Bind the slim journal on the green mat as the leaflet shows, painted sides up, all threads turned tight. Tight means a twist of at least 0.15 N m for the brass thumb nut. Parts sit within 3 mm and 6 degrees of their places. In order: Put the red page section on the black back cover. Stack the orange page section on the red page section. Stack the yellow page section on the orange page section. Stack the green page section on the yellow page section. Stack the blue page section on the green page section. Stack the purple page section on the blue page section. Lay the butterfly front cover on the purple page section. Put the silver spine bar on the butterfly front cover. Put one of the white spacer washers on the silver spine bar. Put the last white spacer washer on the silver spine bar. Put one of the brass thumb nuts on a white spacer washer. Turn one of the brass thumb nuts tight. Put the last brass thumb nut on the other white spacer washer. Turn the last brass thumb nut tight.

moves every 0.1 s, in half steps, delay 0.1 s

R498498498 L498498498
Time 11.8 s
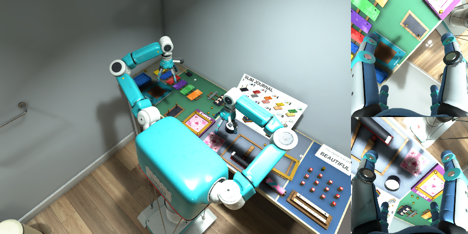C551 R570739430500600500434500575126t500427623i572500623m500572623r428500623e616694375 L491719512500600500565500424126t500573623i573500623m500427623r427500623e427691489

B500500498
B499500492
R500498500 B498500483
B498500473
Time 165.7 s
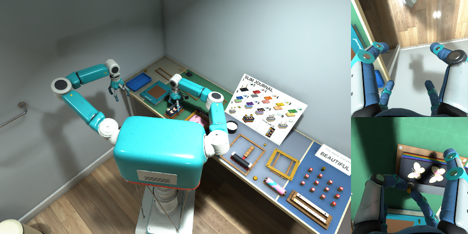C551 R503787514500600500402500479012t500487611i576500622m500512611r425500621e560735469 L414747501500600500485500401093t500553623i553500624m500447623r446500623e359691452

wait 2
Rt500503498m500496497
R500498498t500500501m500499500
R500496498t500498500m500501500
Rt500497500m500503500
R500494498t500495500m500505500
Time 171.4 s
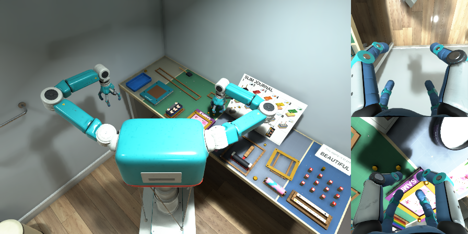C551 R567774492500600500437500422037t500475623i525500623m500525623r475500623e623722445 L397747486500600500503500400093t500553623i553500624m500447623r446500623e352691429

B500508569
B500510573
R498498500 L500498498 B500512576
B500515577
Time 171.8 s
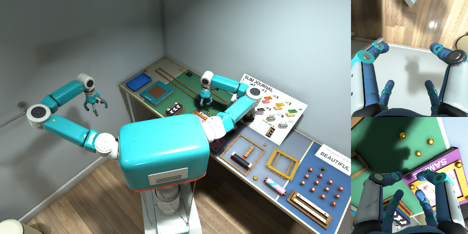C551 R545774509500600500456500410037t500475623i525500623m500525623r475500623e609722475 L380747465500600500525500403093t500553623i553500624m500447623r446500623e348691399

B500517576
B500520574
B499522570
B499525566
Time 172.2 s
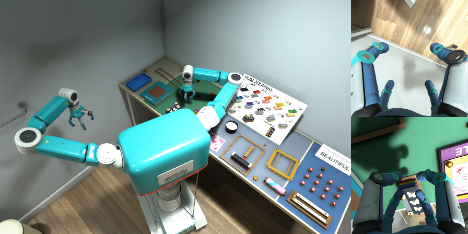C551 R516774521500600500478500402037t500475623i525500623m500525623r475500623e587722503 L366747439500600500547500412093t500553623i553500624m500447623r446500623e352691368

L500498500 B498527566
B498530561
B498532554
B498534548
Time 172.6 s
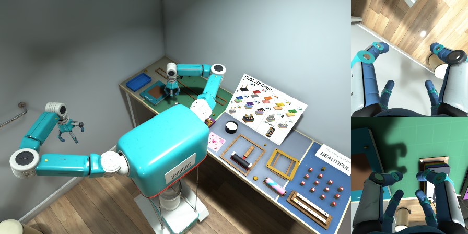C551 R490774526500600500499500400037t500475623i525500623m500525623r475500623e563722523 L360747415500600500564500423093t500553623i553500624m500447623r446500623e360691342

R500498500 B497536535
L500498502 B497538526
B496539523
R502496498 L502496498 B496541515
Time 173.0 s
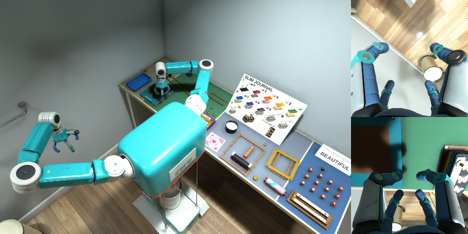C551 R478774527500600500508500400037t500475623i525500623m500525623r475500623e551722531 L358747406500600500571500430093t500553623i553500624m500447623r446500623e366691333

hold
B503541510
B515541508
L492502501 B530541490
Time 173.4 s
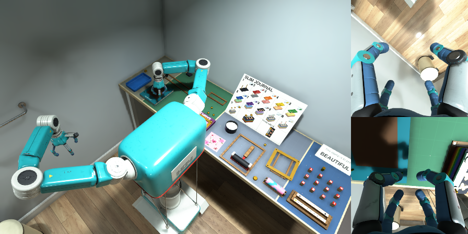C551 R469774527499600500514500401037t500475623i525500623m500525623r475500623e541722536 L357746399500600501575501434093t500553623i553500624m500447623r446500623e367691328

R497504506500500498500 B541539479
R503502506 L501498508 B550538478
B557537478
R500496498 B561536478
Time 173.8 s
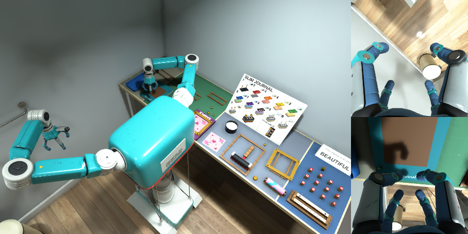C551 R453774542500600500514500401037t500475623i525500623m500525623r475500623e525722550 L340747413500600500575500434093t500553623i553500624m500447623r446500623e351691342

B563535478
B560534478
B554533478
B545532477
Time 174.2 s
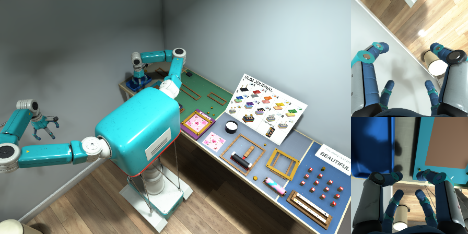C551 R433775558500600500514500401037t500475623i525500623m500525623r475500623e506722566 L321747430501600500575499434093t500553623i553500624m500447623r446500623e333691357

B535532477
R504496498 B521532477
L504496498
hold
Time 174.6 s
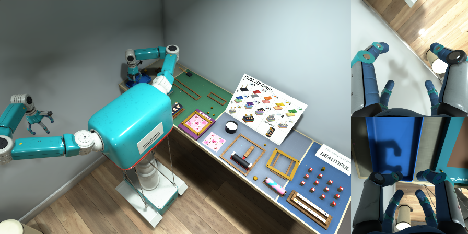C551 R429774565501600500512500401037t500475623i525500623m500525623r475500623e502722571 L314747439501600500573500432093t500553623i553500624m500447623r446500623e324691366

hold
hold
hold
L502496498
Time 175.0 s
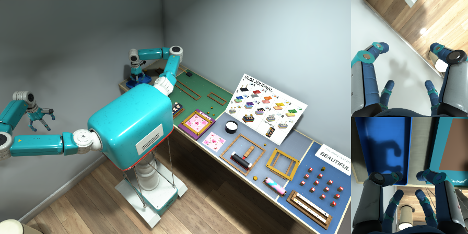C551 R432774564500600500510500400037t500475623i525500623m500525623r475500623e505722569 L314747441500600500572500431093t500553623i553500624m500447623r446500623e322691369

hold
hold
hold
R500498500
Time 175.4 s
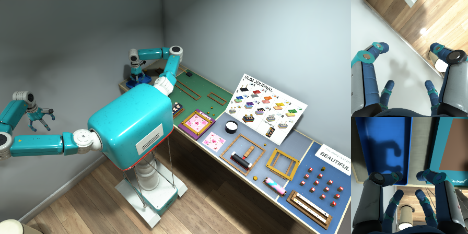C551 R432774565500600500510500400037t500475623i525500623m500525623r475500623e504722569 L314747441500600500572500431093t500553623i553500624m500447623r446500623e322691368

R503496508 B500500500
R509496527
R513498551
R515498577
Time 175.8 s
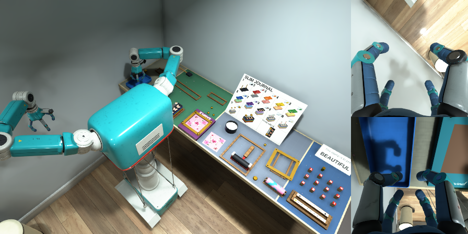C551 R433774571500600500510500401037t500475623i525500623m500525623r475500623e506722569 L314747441500600500572500431093t500553623i553500624m500447623r446500623e322691368

R520496589
R531496592
R536496589
R534496589
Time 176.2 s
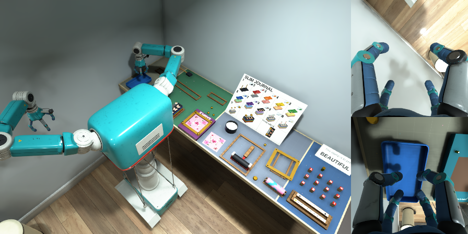C551 R439774590500600500510500400037t500475623i525500623m500525623r475500623e508721568 L314747441500600500572500431093t500553623i553500624m500447623r446500623e322691368

R524500588500498500500
R508510588 L500498500
R497520577
R494530547
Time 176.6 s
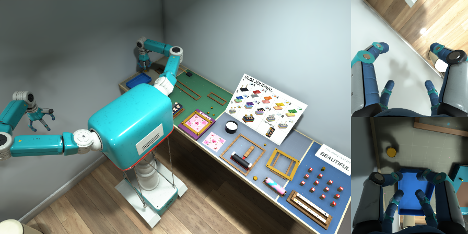C551 R441777609500600499511499401037t500475623i525500623m500525623r475500623e502725570 L314747441500600500572500431093t500553623i553500624m500447623r446500623e322691368

R498530518
R500518504
hold
hold
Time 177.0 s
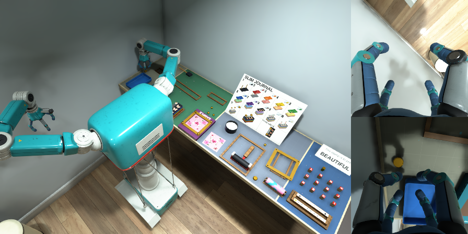C551 R441781612500600500511500401037t500475623i525500623m500525623r475500623e500727570 L314747441500600500572500431093t500553623i553500624m500447623r446500623e322691368

R499510512507500507500
R496524526513500513500
R495538535515500515500
R493544537513500515500
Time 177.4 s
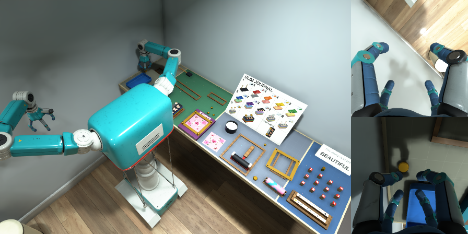C551 R440786617493599507511508401037t500475623i525500623m500525623r475500623e502729570 L314747441500600500572500431093t500553623i553500624m500447623r446500623e322691368

R496546524509500511500
R499540510e498514500
R500528502
R500518498
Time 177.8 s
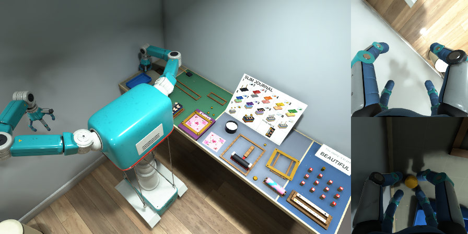C551 R439795620488599511510512401037t500475623i525500623m500525623r475500623e502733570 L314747441500600500572500431093t500553623i553500624m500447623r446500623e322691368

R502508498
hold
Rt500504500i496500500m500497500r504500500
Rt500503499i496500499m500496499r504500499
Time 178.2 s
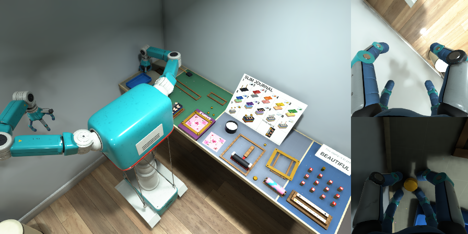C551 R439797620488599511510512401035t500475623i525500623m500524623r475500623e502733570 L314747441500600500572500431093t500553623i553500624m500447623r446500623e322691368

Rt500506498i491500497m500491497r509500497
R502498498t500509497i487500495m500486495r514500495
R502498498
Rt500506498i492500497
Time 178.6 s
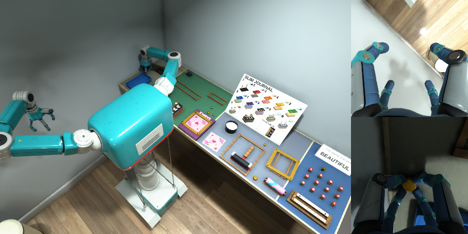C551 R439797620488599511510512401020t500483621i517500620m500516621r484500621e502733570 L314747441500600500572500431093t500553623i553500624m500447623r446500623e322691368

Rt500504498
R506498495496500496500t500502499i495500499m500495498r505500498
R509500493493500495500t500501500i498500500m500497499r503500499
R509500491493500491500t500499501i499500500m500498500r501500500
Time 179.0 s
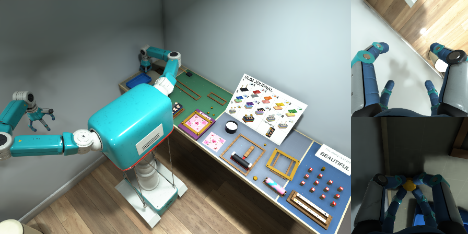C551 R440797619490599509510510401020t500482621i517500621m500516621r484500621e502733570 L314747441500600500572500431093t500553623i553500624m500447623r446500623e322691368

R511502489491500489500i499500500m500499500r501500500
R511502489489500487500t500499500i501500500m500501500r499500500
R509502489489500489500t500499500i501500500r499500500
R505498493493500493500t500499500i502500500m500502500r499500500
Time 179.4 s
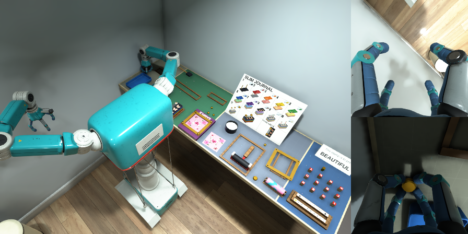C551 R442798617499600501511502401023t500481622i518500622m500517621r482500622e498734570 L314747441500600500572500431093t500553623i553500624m500447623r446500623e322691368

Ri500500501
Rt500503499i496500499m500497499r504500499
Rt500507498i491500497m500491497r509500497
hold
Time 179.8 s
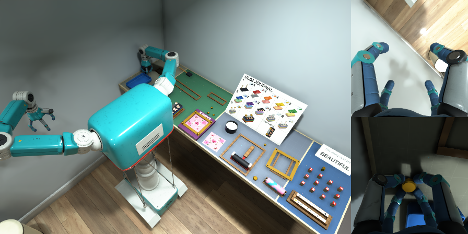C551 R442798617500600500511500401021t500482622i517500622m500516621r483500621e498734570 L314747441500600500572500431093t500553623i553500624m500447623r446500623e322691368

R498498496t500503499i495500498m500496499r505500498
R493500495t500501499i498500499m500498499r503500499
Rt500500499i499500500m500499500r501500500
R498502498t500499500i501500500m500501500r500500501
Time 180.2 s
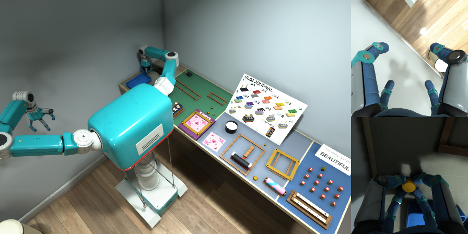C551 R442798616500600501511501401021t500482622i517500622m500516621r483500622e497734570 L314747441500600500572500431093t500553623i553500624m500447623r446500623e322691368

Rm500502501r499500501
Rt500502500i498500499m500499499r501500499
R502500498t500509496i487500494m500488494r511500494
Rt500517491i476500486m500477486r522500486
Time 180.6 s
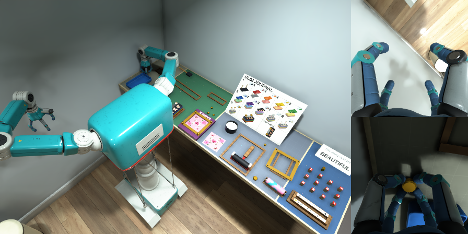C551 R441798616500600501511501401020t500482622i517500621m500516621r484500621e497734570 L314747441500600500572500431093t500553623i553500624m500447623r446500623e322691368

Rt500520488i472500481m500472481r528500481
Rm500474482
hold
hold
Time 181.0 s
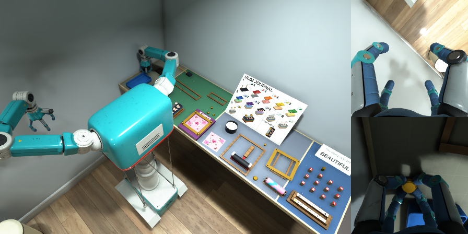C551 R441798616500600501511501401017t500484621i516500621m500514620r485500620e497734570 L314747441500600500572500431093t500553623i553500624m500447623r446500623e322691368

R502482500498498500500
R502464500498496500500
R500444500500486502500
R500432498500474502500
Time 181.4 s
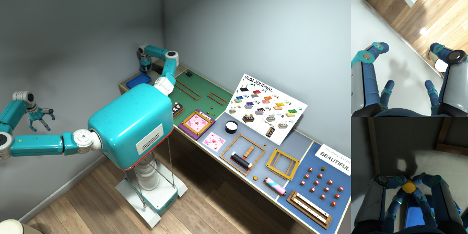C551 R442792616500600500516500401017t500484621i516500621m500514620r485500620e498731571 L314747441500600500572500431093t500553623i553500624m500447623r446500623e322691368

R501426494500468500500
R503428488500466500500
R504440474500464500500
R504456455500464500500
